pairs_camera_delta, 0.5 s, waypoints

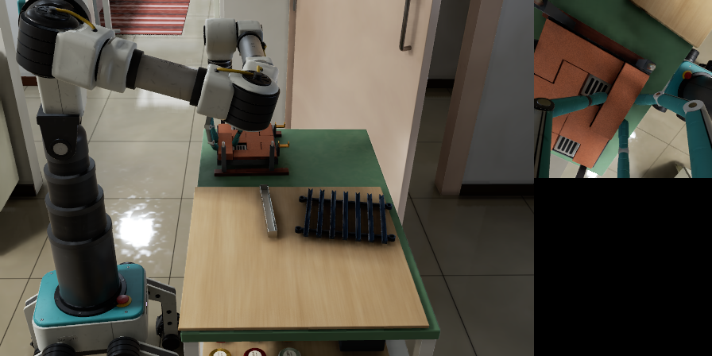R -120 -93 1613, -2 86 51, -100 1 -6, 41, tips 0 -32 199, 21 13 198, -21 13 198. Camera 840, 2 -85 -53

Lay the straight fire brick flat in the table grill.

position x=-1 y=+5 z=+4 rotation rx=+0.0 ry=+0.0 rz=-0.1 grip=-14 thumb thumb_x=+0 thumb_y=+3 thumb_z=-1 index index_x=+0 index_y=-2 index_z=+1 middle middle_x=+2 middle_y=-3 middle_z=+0
